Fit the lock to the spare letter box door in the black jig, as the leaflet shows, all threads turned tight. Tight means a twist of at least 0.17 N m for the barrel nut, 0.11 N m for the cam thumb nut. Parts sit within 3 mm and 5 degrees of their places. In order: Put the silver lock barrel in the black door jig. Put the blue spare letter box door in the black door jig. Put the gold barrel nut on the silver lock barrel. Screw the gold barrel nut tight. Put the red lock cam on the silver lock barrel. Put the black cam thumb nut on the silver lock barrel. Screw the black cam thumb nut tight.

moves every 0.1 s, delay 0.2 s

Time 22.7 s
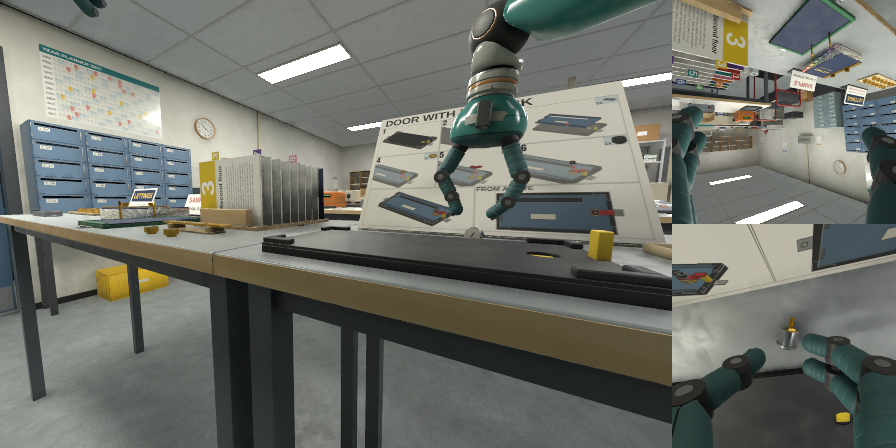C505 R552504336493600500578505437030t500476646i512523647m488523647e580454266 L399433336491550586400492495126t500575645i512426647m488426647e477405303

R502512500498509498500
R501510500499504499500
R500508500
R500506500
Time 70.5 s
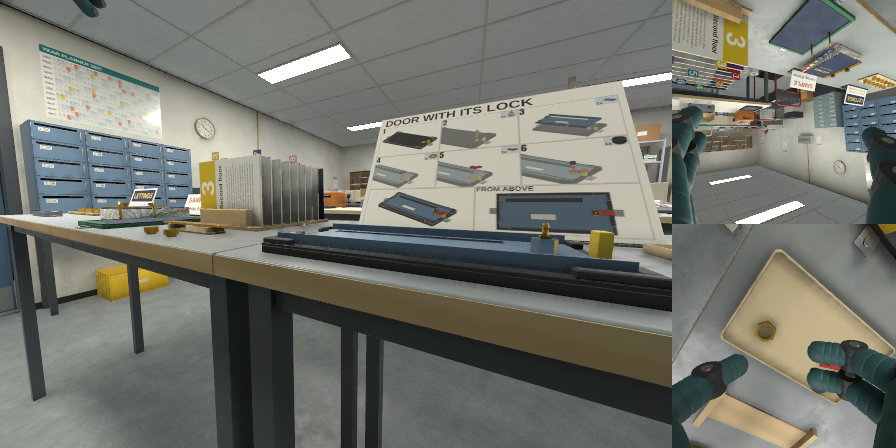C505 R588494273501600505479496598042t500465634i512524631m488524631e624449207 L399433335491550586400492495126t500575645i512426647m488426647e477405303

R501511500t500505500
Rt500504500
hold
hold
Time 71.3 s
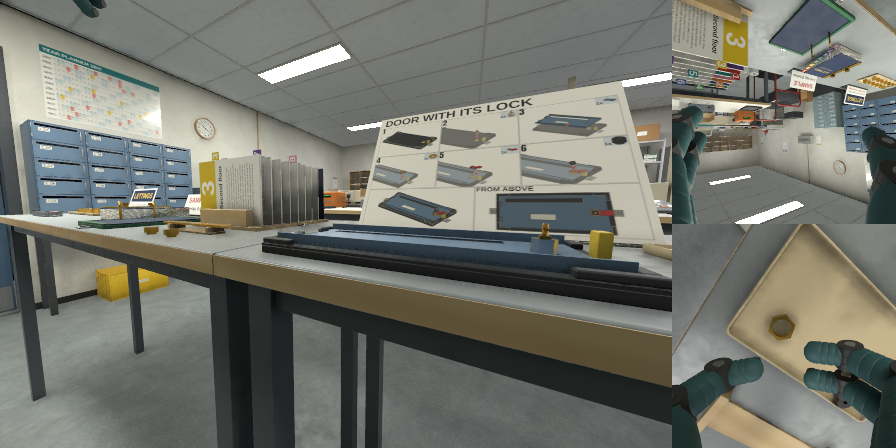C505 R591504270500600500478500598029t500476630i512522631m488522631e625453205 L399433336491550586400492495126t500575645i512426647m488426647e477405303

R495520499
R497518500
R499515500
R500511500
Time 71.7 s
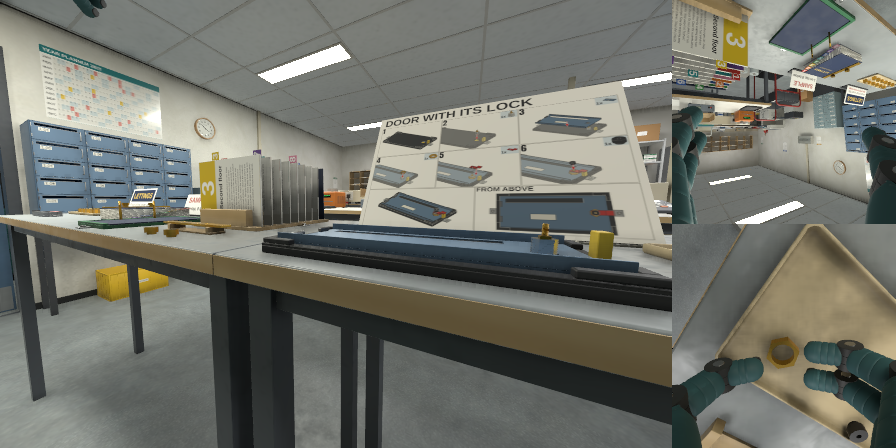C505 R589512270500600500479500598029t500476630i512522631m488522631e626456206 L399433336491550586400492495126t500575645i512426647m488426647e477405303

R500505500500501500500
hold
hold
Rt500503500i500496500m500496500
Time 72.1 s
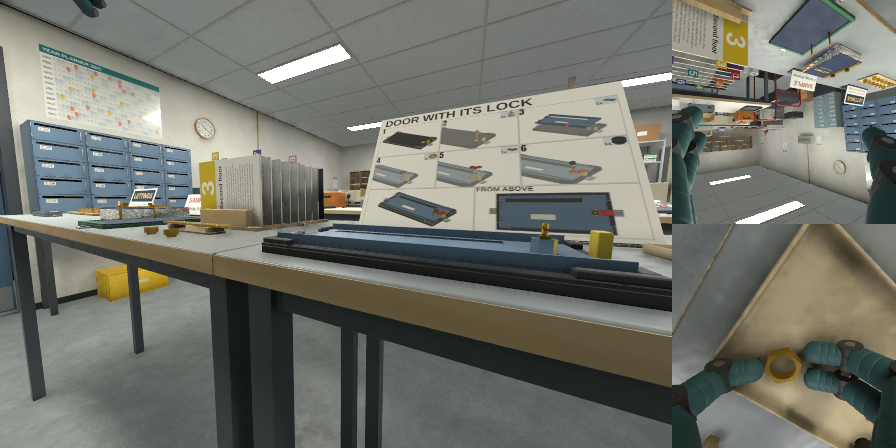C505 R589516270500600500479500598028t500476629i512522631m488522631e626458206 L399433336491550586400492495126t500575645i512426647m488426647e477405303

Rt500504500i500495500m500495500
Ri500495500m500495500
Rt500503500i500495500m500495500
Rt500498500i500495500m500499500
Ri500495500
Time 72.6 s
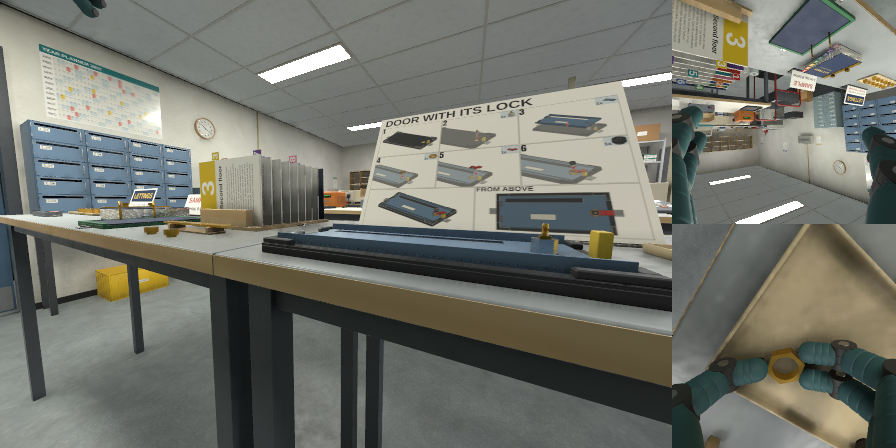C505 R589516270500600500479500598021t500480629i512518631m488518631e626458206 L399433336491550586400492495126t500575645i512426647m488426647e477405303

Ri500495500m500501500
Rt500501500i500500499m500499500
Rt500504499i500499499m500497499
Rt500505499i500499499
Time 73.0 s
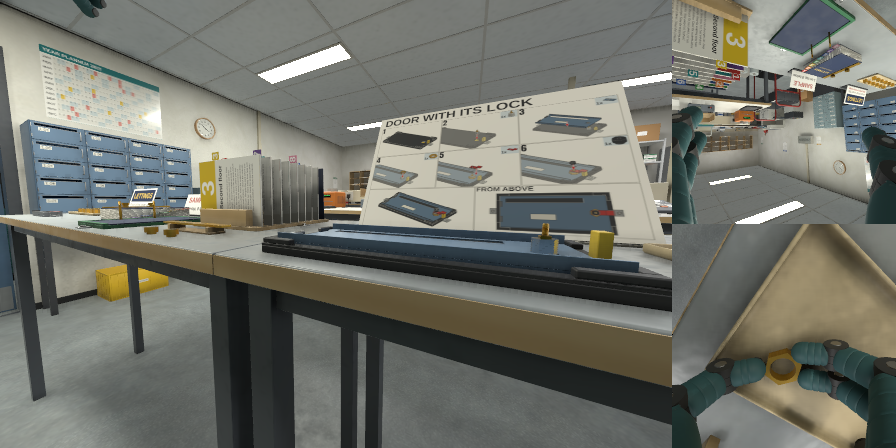C505 R589516270500600500479500598020t500478629i512513631m488518631e626458206 L399433336491550586400492495126t500575645i512426647m488426647e477405303

Rt500503499
Rt500503499i500498499m500496499
Rt500504498i500497499m500495498
hold
hold
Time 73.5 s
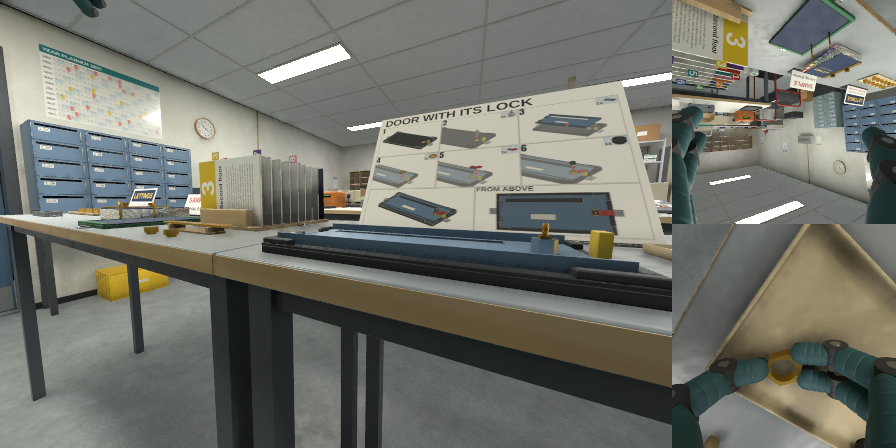C505 R589516270500600500479500598017t500480629i512513630m488517631e626458206 L399433336491550586400492495126t500575645i512426647m488426647e477405303

R500490500e499492498
R498479501
R491470506504501498500
R482467513509503497500
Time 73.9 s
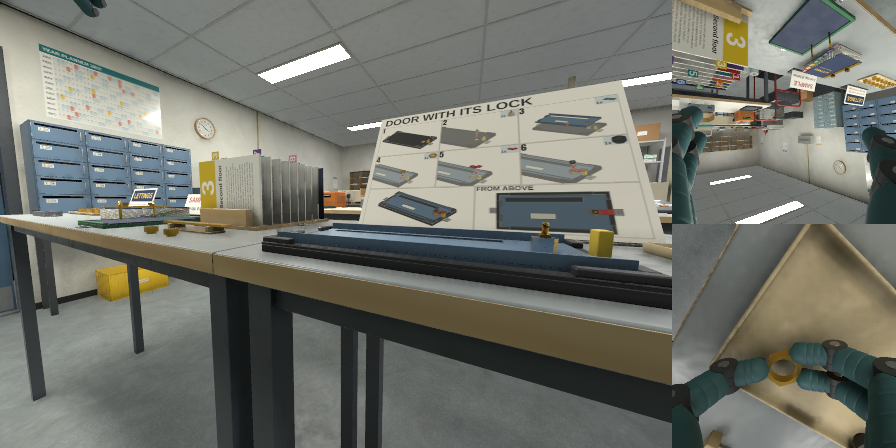C505 R589513270500600500480500598017t500480629i512512630m488517631e626457206 L399433336491550586400492495126t500575645i512426647m488426647e477405303

R471469520515508496500
R462472527518511497500
R456478533514513501500e486485536
R453485536506513506500
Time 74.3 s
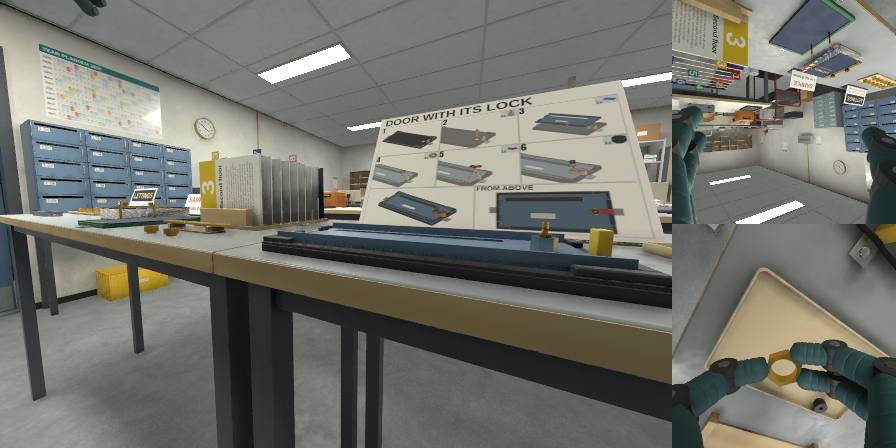C505 R579499277506598517488484598017t500480629i512512630m488517631e624451210 L399433336491550586400492494126t500575645i512426647m488426647e477405303

R454494537494513507500t500505498i500497498m500495498
R456503536485513507500t500506497i500496498m500494497
R463510531484510505500t500505498i500497498m500495498
R471515524487506503500
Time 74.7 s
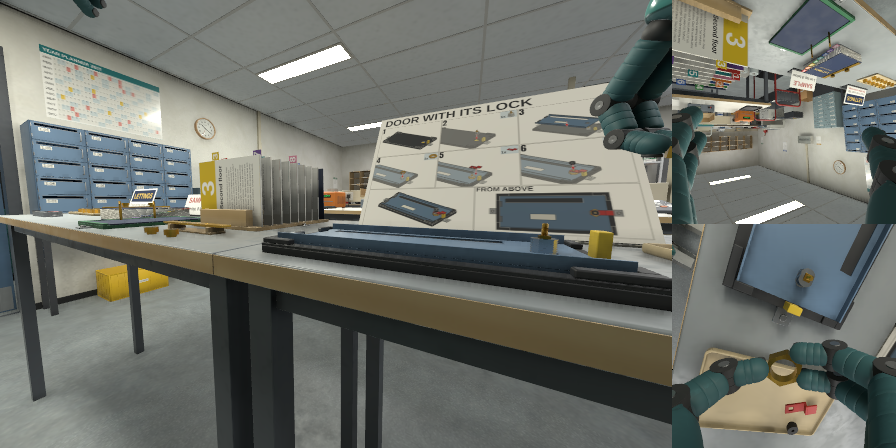C505 R559495293503599517508483598017t500480629i512512630m488517631e615447231 L399433336491550586401492494126t500575645i512426647m488426647e477405303

R484518514493503501500t500504498i500498499
R494519505498501500500e494505508
R499513501e500503501
hold
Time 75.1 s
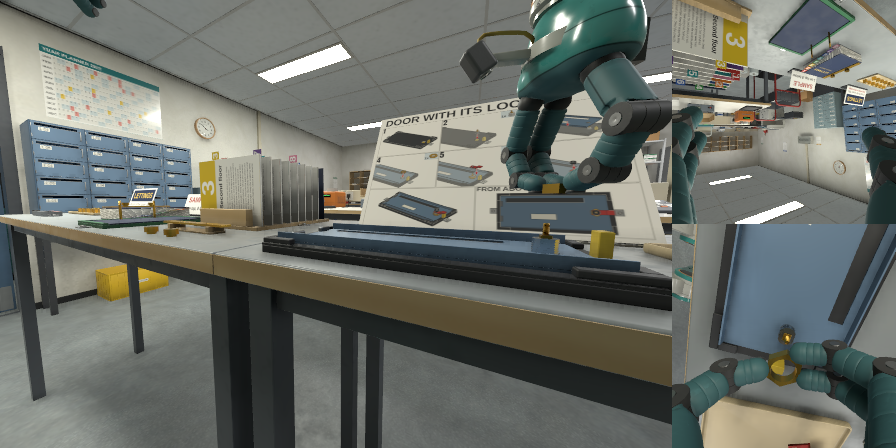C505 R549502301501600500517500598017t500480629i512512630m488517631e602450250 L399433336491550586400492494126t500575645i512426647m488426647e477405303

hold
hold
hold
R499504501
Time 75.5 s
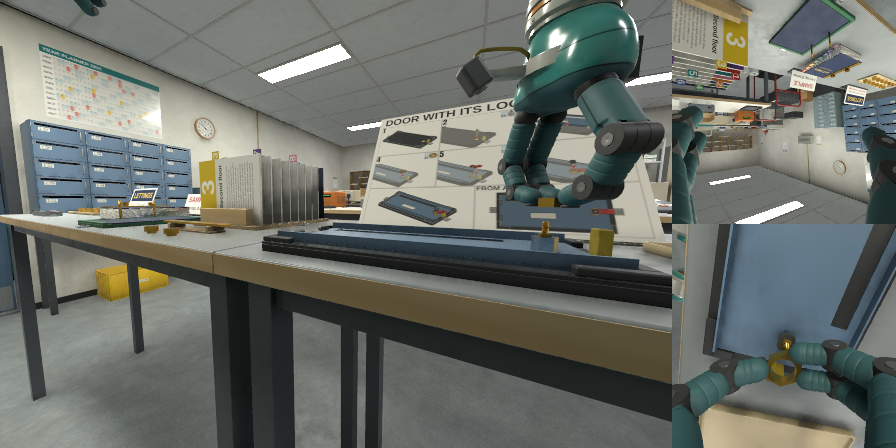C505 R549503302500600500517500599017t500480629i512512630m488517631e602450250 L399433336491550586400492495126t500575645i512426647m488426647e477405303

R497508503
R496511503
R497511501
R499509500
R500507500
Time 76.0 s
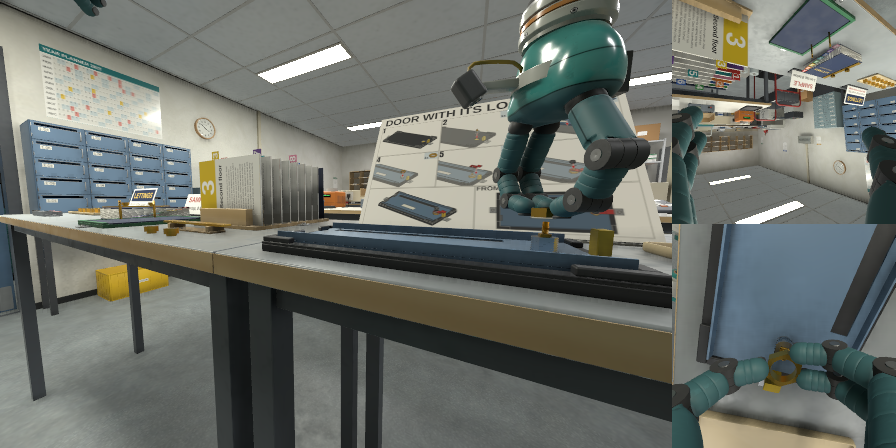C505 R548506303500600500517500599017t500480629i512512630m488517631e601451251 L399433336491550586400492495126t500575645i512426647m488426647e477405303

R501506501
R501504501
R500502501
R499501500
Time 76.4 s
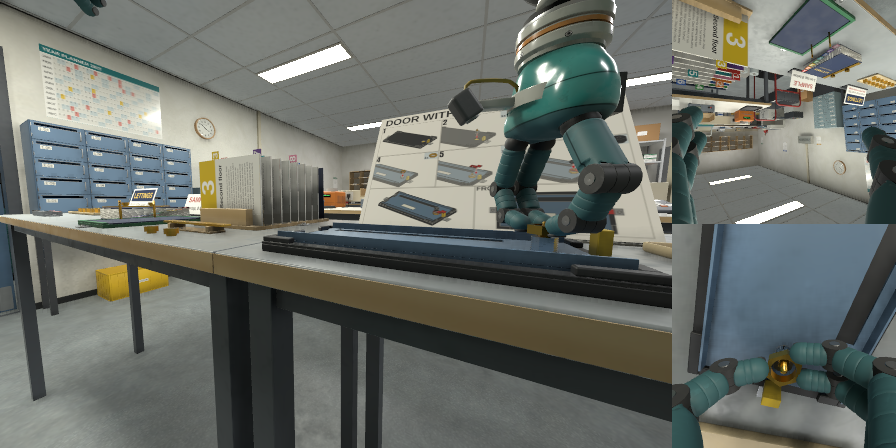C505 R548510303500600500517500599017t500480629i512512630m488517631e601454251 L399433336491550586400492495126t500575645i512426647m488426647e477405303

R499501499
hold
R501501499
hold
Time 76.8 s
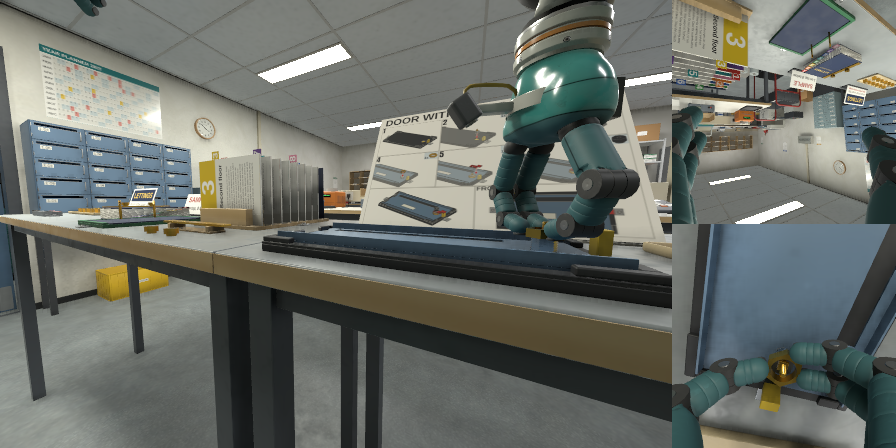C505 R547510303500600500517500599017t500480629i512512630m488517631e601454252 L399433336491550586400492495126t500575645i512426647m488426647e477405303

R501502500499504500500
R501503501499509500500t500505498i500497499
R501503501500519500500t500506497i500496498m500494497
R501502501500528501500
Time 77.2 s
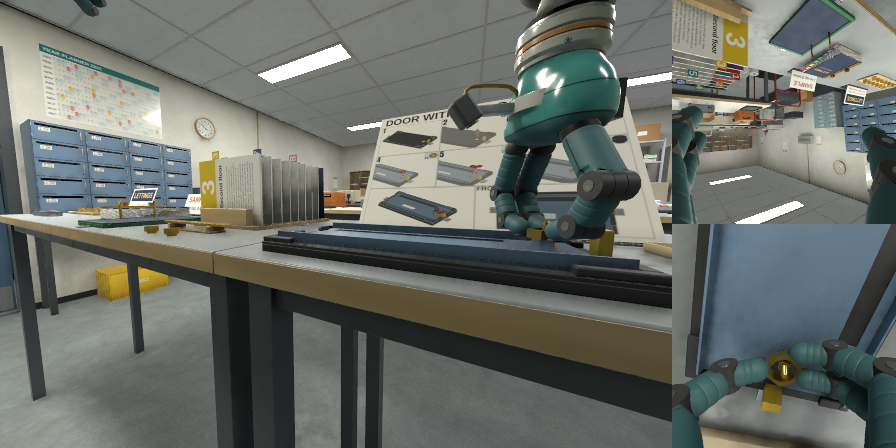C505 R548510303500600500519500598017t500480629i512513630m488517631e601454252 L399433336491550586400492495126t500575645i512426647m488426647e477405303

R501501500500533501500e499494499
R501501500500534500500m500494498
R501501500500527500500
R501501500500518500500
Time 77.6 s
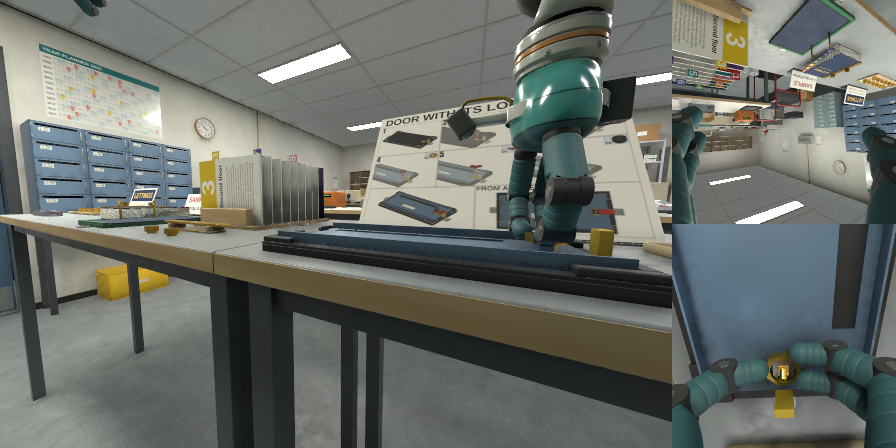C505 R548511303500600500554500584017t500480629i512512630m488516630e601453251 L399433336491550586400492495126t500575645i512426647m488426647e477405303

R500501500500509500500
hold
hold
Rt500505498m500495498
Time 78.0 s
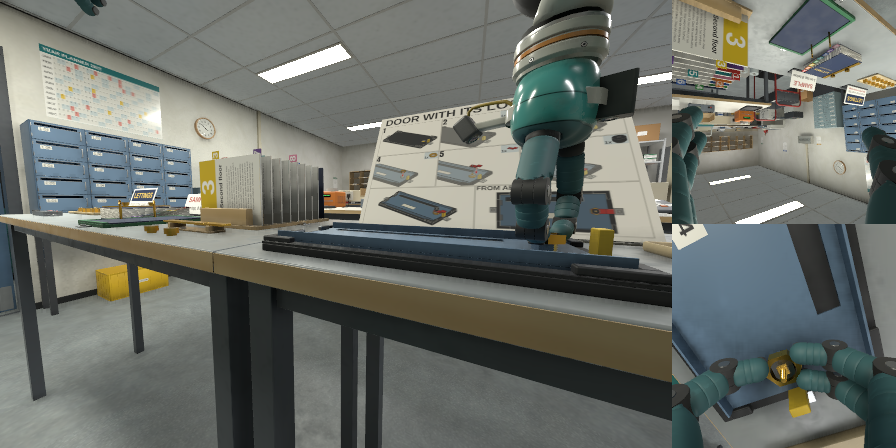C505 R548511303500600500576500565017t500480629i512512630m488516631e601452251 L399433336491550586400492495126t500575645i512426647m488426647e477405303

Rt500502499i500499499m500498499
R501501499t500499500i500501500m500501500
Rt500498500i500502500m500502500
Rt500496500i500504500m500504500
R500500500t500495500i500505500m500505500
Ri500509500m500504500
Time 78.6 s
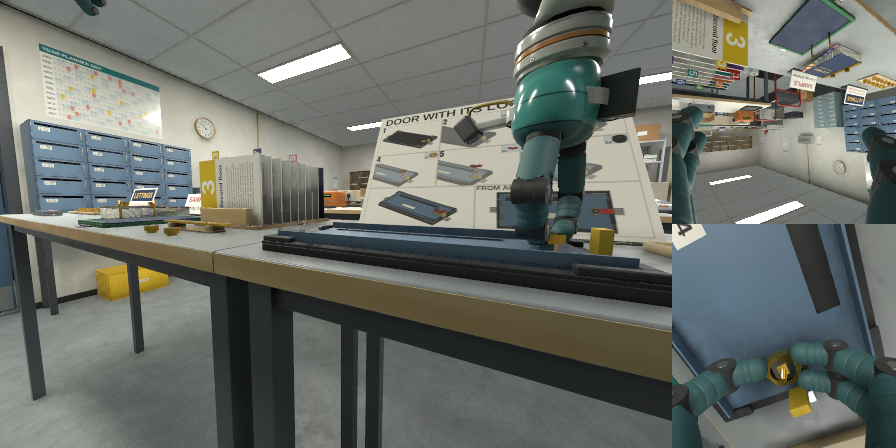C505 R548511303500600500576500565019t500479629i512513630m488518631e601452251 L399433336491550586400492495126t500575645i512426647m488426647e477405303

Rt500500501i500506501
Rt500502501
Rt500502500
Rt500498500i500504500m500503500
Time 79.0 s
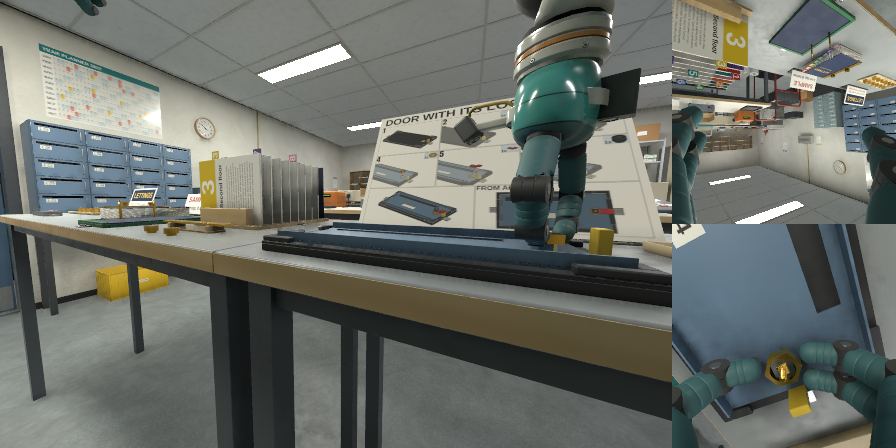C505 R548511303500600500576500565029t500475629i512521630m488522631e601452251 L399433336491550586400492495126t500575645i512426647m488426647e477405303

R500499500t500489501i500512502m500511502
R500498499t500486507i500520513m500519513
R501496499t500479515i500526516m500525516
R501494500500499500500t500480514i500520512m500520512
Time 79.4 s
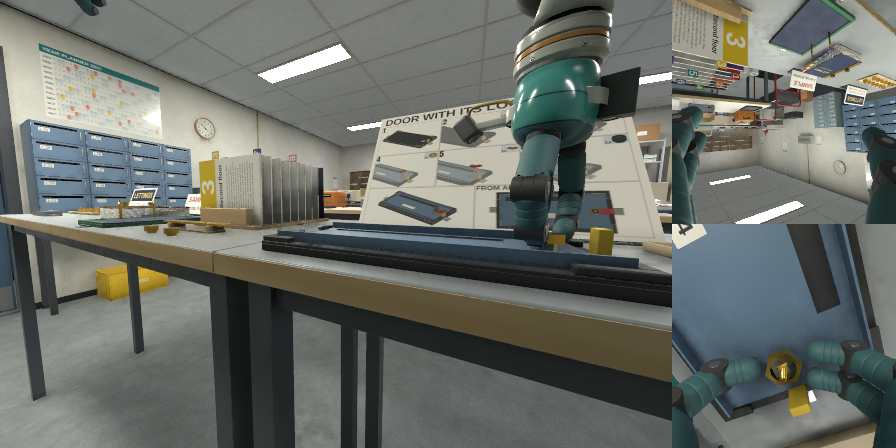C505 R548511303500600500576500565039t500471630i512528632m488528632e601452251 L399433336491550586400492495126t500575645i512426647m488426647e477405303

R501495500500497500500i500513505m500514505
R501497501500496500500i500507502m500509502
R502496501500495500500t500497500i500502501m500507501
R503495502500495500500t500498499
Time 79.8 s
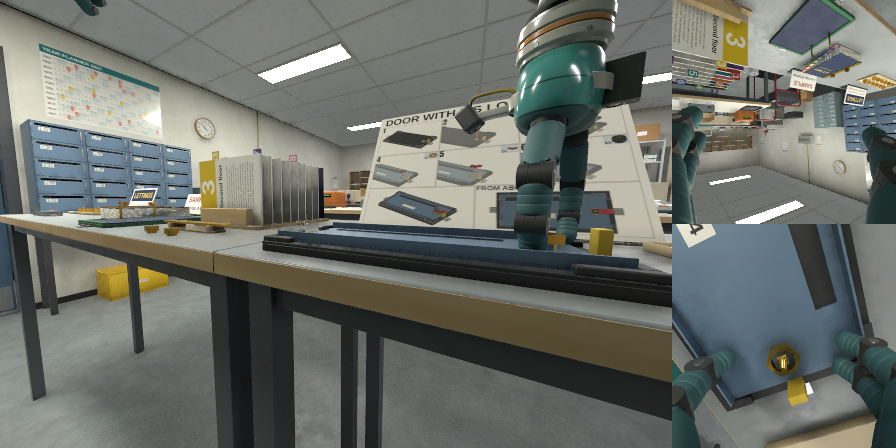C505 R548508303500600500574500567083t500449646i512551646m488549646e601451251 L399433336491550586400492495126t500575645i512426647m488426647e477405303

R503494503500495500500i500499500m500506500
R502494503500494500500t500499500m500500499
R502497503500494500500m500497499
R502499503500494500500
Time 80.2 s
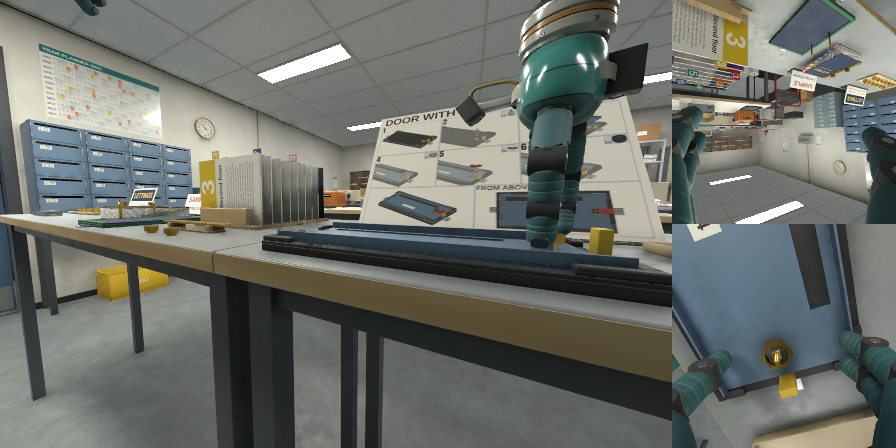C505 R549506304500600500569500573090t500447645i512553647m488556647e601450251 L399433336491550586400492495126t500575645i512426647m488426647e477405303

R502500503500494500500
R502500503500494500500
R502500504500494500500
R501500504500494500500
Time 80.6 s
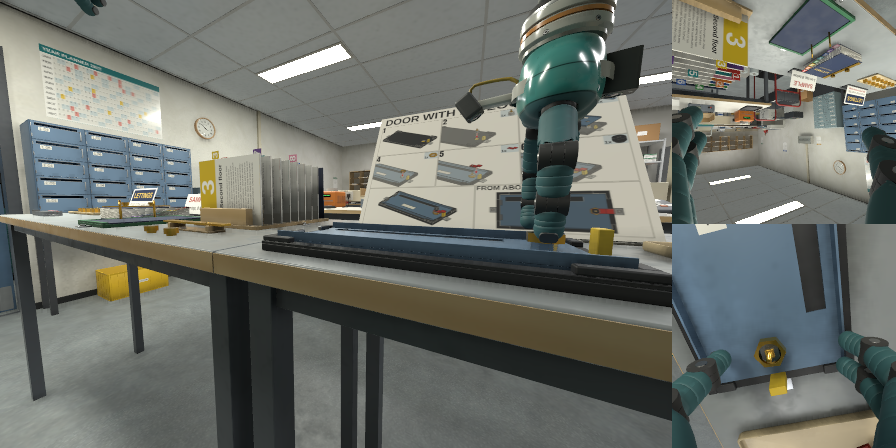C505 R550506305500600500562500579088t500447645i512552647m488552646e601450251 L399433336491550586400492495126t500575645i512426647m488426647e477405303

R501501503500495500500
R502502504500495500500
R502502504500495500500
R502503504500496500500
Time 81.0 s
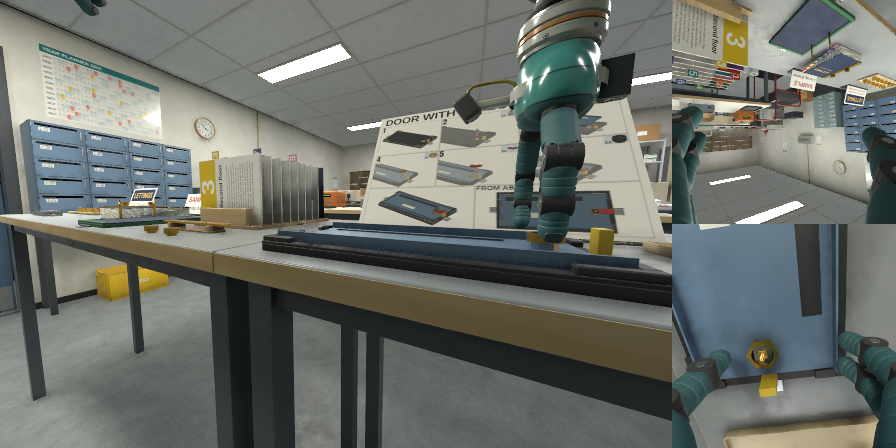C505 R551506307500600500555500584088t500447645i512552647m488552646e600451251 L399433336491550586400492495126t500575645i512426647m488426647e477405303

R502503505500497500500
R502503506
R499502510
R496502514e489498509
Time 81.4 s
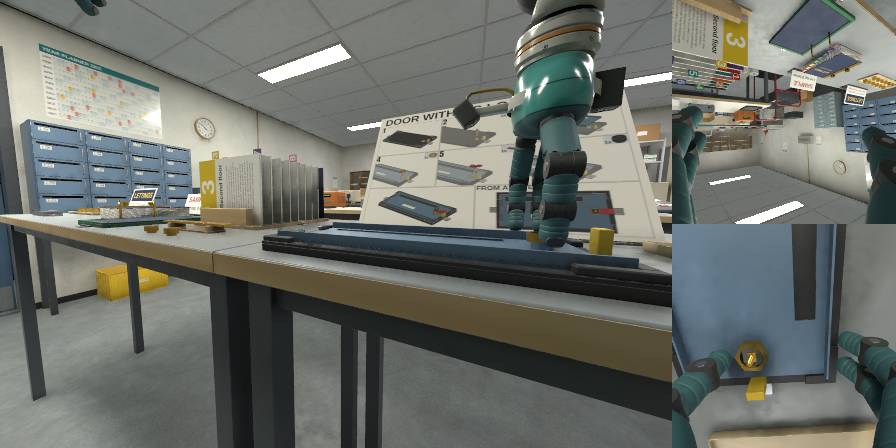C505 R552507309500600500550500587088t500447645i512552647m488552646e600452252 L399433336491550586400492495126t500575645i512426647m488426647e477405303

R496501515
R498500513t500503500
R503501511
R506500510t500505500
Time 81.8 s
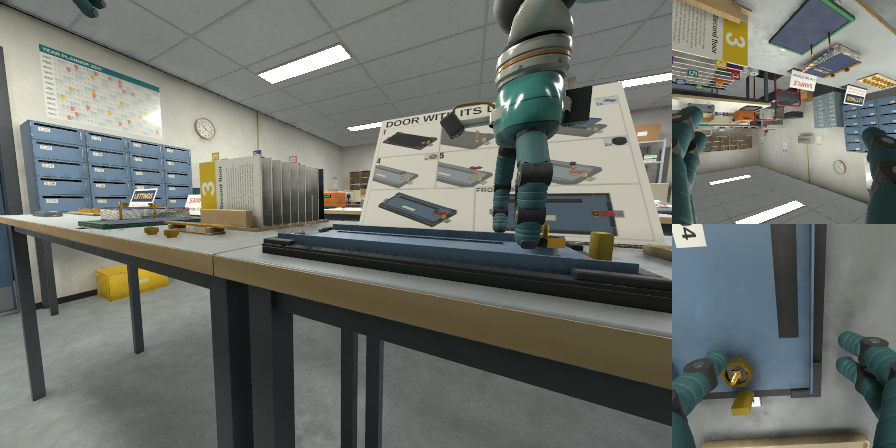C505 R550508314500600500550501587091t500444645i512552647m488552646e596453255 L399433335491550586400492494126t500575645i512426647m488426647e477405303

R509500507500499499500
R512500505t500505500
R514500501t500504501
R515501496
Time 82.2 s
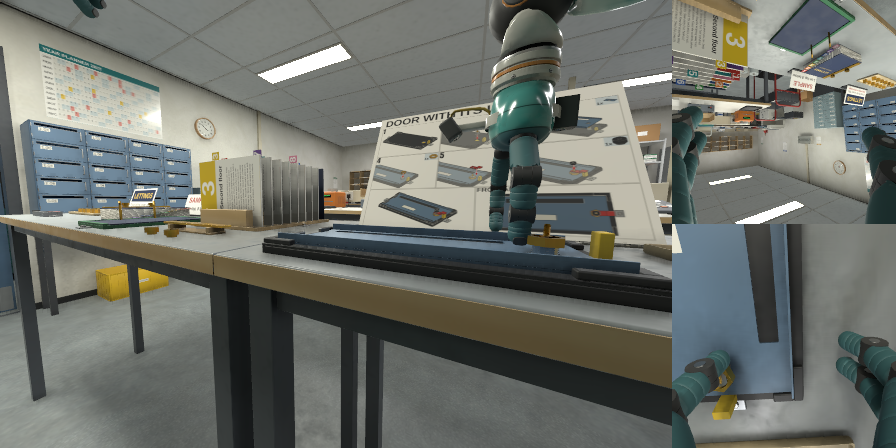C505 R552508318500600500550500587088t500447645i512552647m488552646e594454257 L399433336491550586400492494126t500575645i512426647m488426647e477405303

R513501492
R510500490t500497500
R506500489t500495500
R502500488t500494499
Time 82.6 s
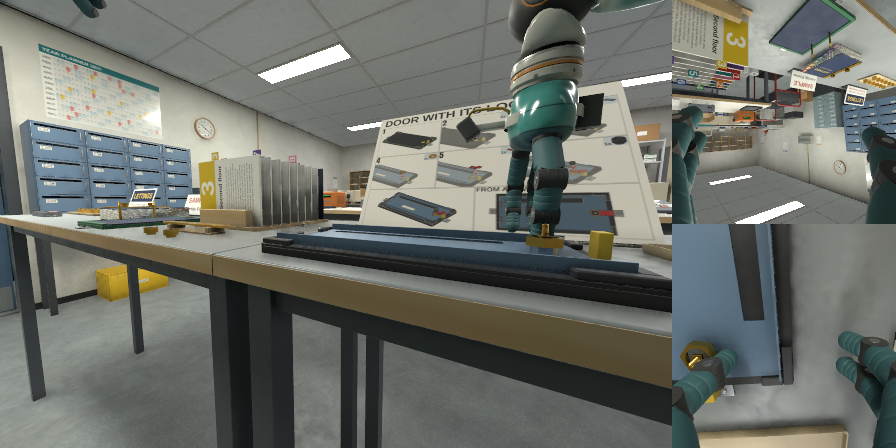C505 R558508316500600500550500587082t500453646i512552647m488552646e598454254 L399433335491550586400492495126t500575645i512426647m488426647e477405303

R498500488t500494499
R494500489t500493499
R490500492t500492499
R488500495t500493500
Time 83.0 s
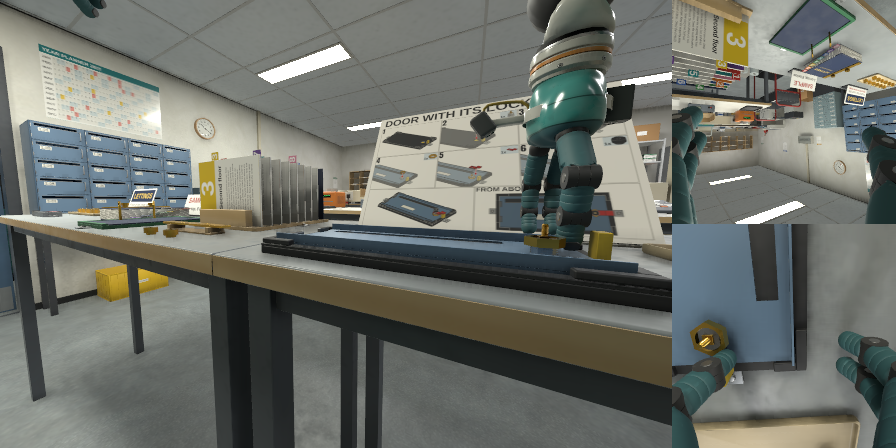C505 R559508312501600500549500587084t500451646i512552647m488552646e601454252 L399433336491550586400492495126t500575645i512426647m488426647e477405303

R486500499
R486499503
R491499503
R496500502t500503500
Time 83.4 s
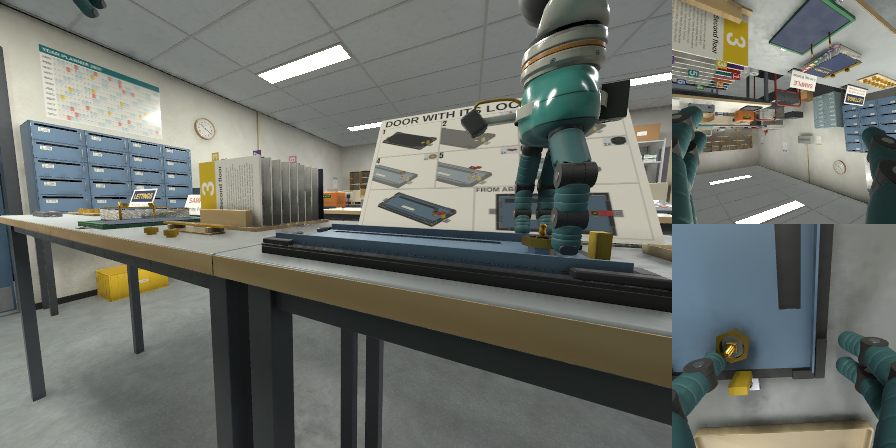C505 R554509310501600500549500587093t500442645i512552647m488552646e600454252 L399433335491550586400492494126t500575645i512426647m488426647e477405303

Rt500504500
Rt500505500
R499500502t500506500
R496500505t500506500
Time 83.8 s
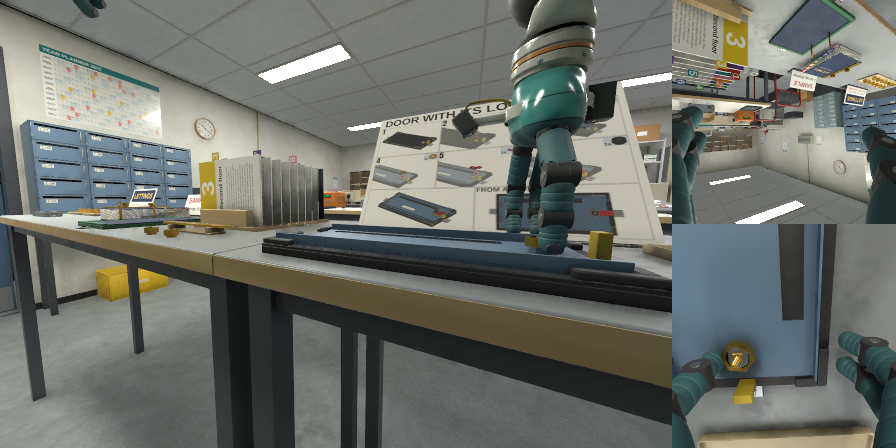C505 R553509310500600500549500587093t500442645i512552647m488552646e599454253 L399433335491550586400492495126t500575645i512426647m488426647e477405303

R493500508t500507501e492496505
R494500511
R498499513t500508501
R503500513t500508501
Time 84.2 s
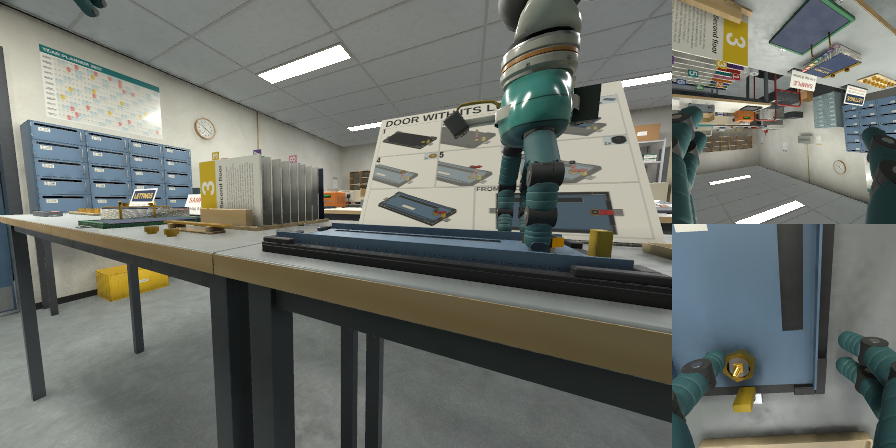C505 R550508313500600499549500587091t500444645i512552647m488552646e596453255 L399433336491550586400492494126t500575645i512426647m488426647e477405303

R507500511t500509501
R511501508
R512501505
R513501501500500500500
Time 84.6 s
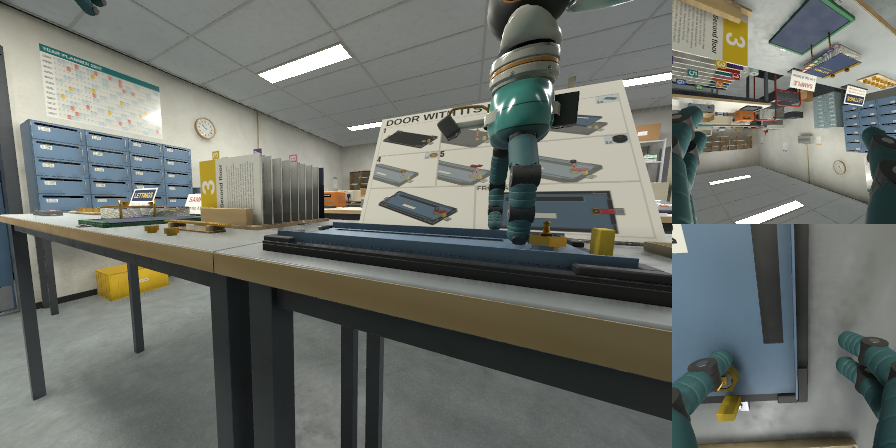C505 R552508318500600500550500587085t500450646i512552647m488552646e594453257 L399433336491550586400492495126t500575645i512426647m488426647e477405303

R514500497t500499499
R513500493t500497499
R510500491t500495499
R506500489t500495500
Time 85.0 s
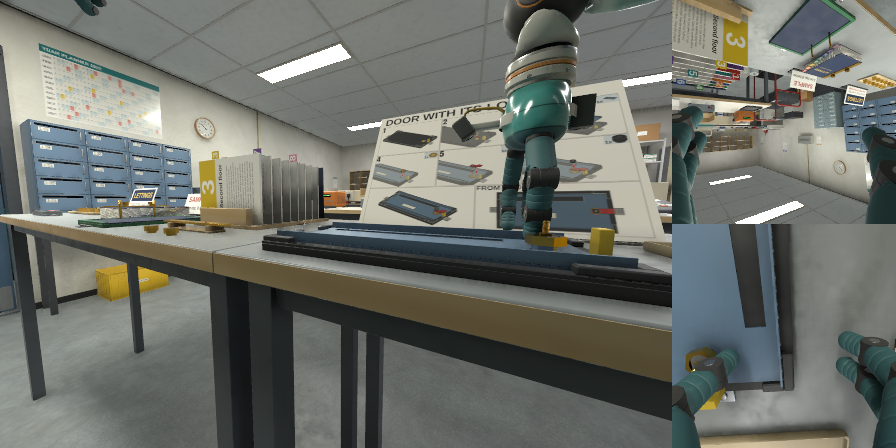C505 R557508317500600500550500587082t500453646i512552647m488552646e596453256 L399433336491550586400492495126t500575645i512426647m488426647e477405303

R502500488t500494500
R498501488t500493500
R494501489t500492500
R491500492t500491499
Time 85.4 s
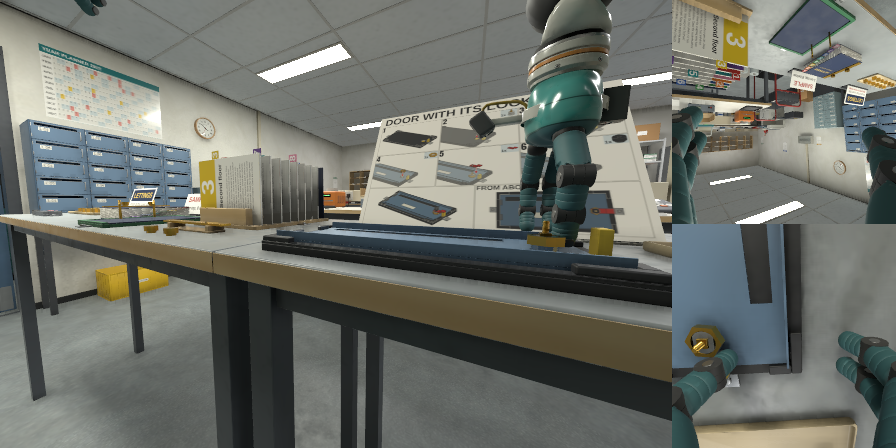C505 R559508313500600500550500587083t500452646i512552647m488552646e601453252 L399433336491550586400492495126t500575645i512426647m488426647e477405303

R488500495t500492499
R485500499
R485500503
R487500507
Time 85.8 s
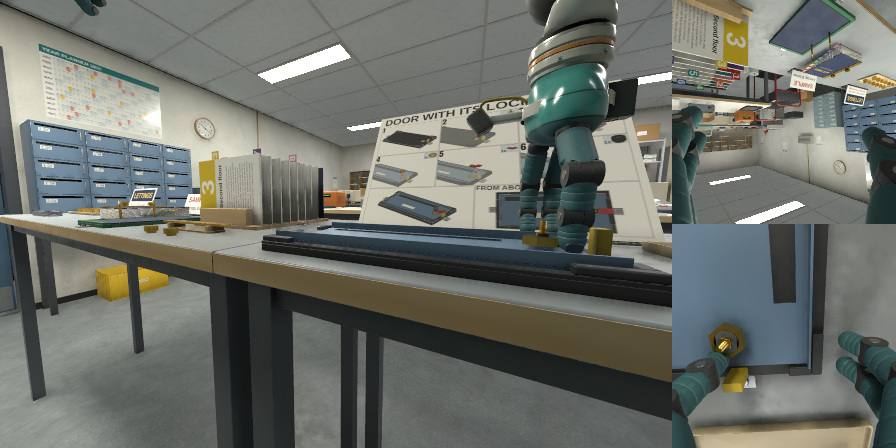C505 R556508310500600500549500587091t500444645i512552647m488552646e601453251 L399433336491550586400492495126t500575645i512426647m488426647e477405303

R489499510t500502500
R493499512t500504501
R497500512t500506501
R502501511t500507501e494498504
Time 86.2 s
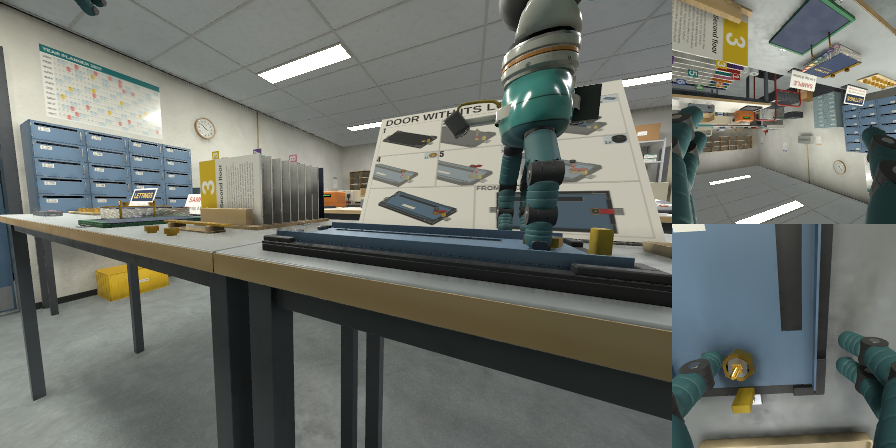C505 R551508313500600500549500587095t500440644i512552647m488552646e598453255 L399433336491550586400492494126t500575645i512426647m488426647e477405303

R506500510t500507501
R510500508t500508501
R512501505
R514501501t500506500
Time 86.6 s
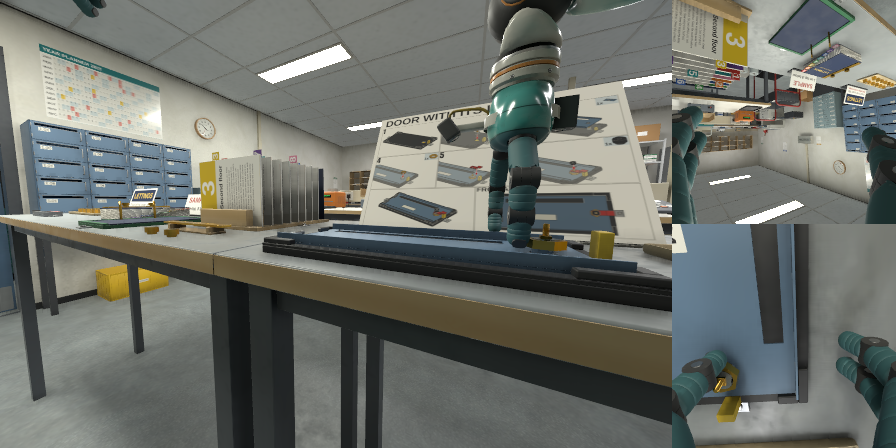C505 R551509317500600500550500587091t500444645i512552647m488552646e595453257 L399433335491550586400492494126t500575645i512426647m488426647e477405303

R515501496t500503500
R514501492t500499500
R511501490t500497500
R506501489t500495500
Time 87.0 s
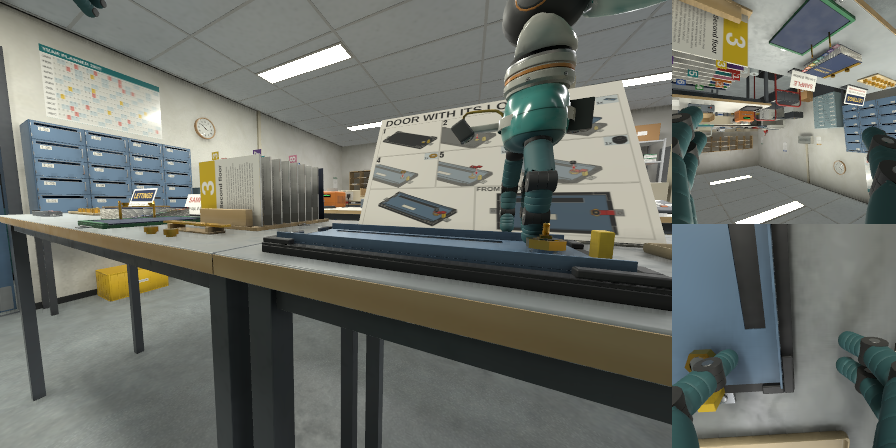C505 R557509318500600500550500586082t500453646i512552647m488552646e596454256 L399433336491550586400492495126t500575645i512426647m488426647e477405303

R502500488t500495500
R498500489t500494500
R494500490t500492499
R491500492t500492499
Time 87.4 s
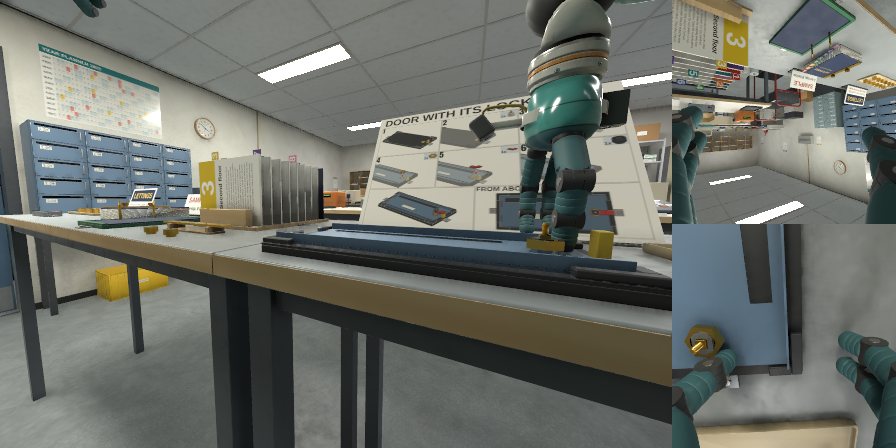C505 R559509313500600500550500587083t500452646i512552647m488552646e601454252 L399433336491550586400492495126t500575645i512426647m488426647e477405303

R488500494t500492499
R485499498
R485499503t500496500
R490499504
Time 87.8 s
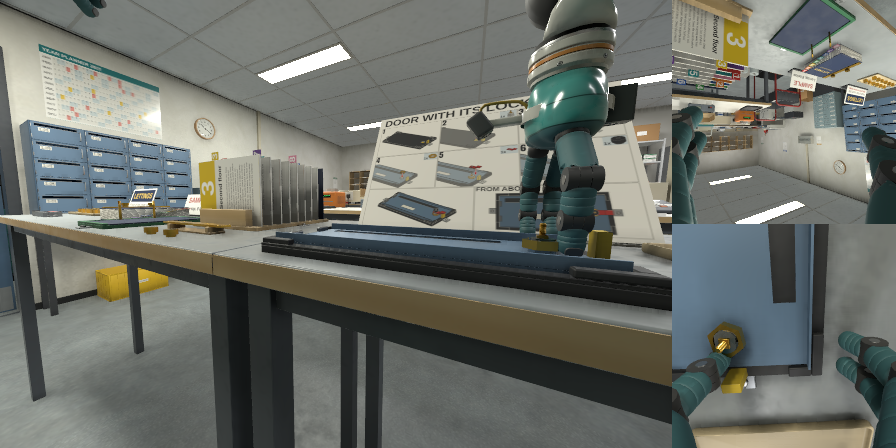C505 R556509310500600500549500587090t500445645i512552647m488552646e601454251 L399433335491550586400492495126t500575645i512426647m488426647e477405303

Rt500502500
Rt500504500
Rt500505501
R500500500t500506501
